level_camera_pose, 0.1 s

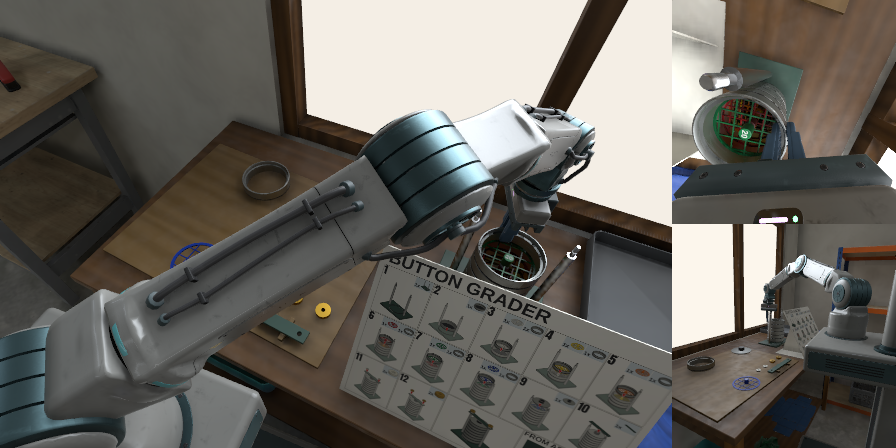R 332 594 459, 0 100 0, 14 0 99, 8. Base. Camera 753, 1 78 63, 100 -2 0
R583648365500600500514500599008 B500500500

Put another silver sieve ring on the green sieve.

R583649365500600500514500599000
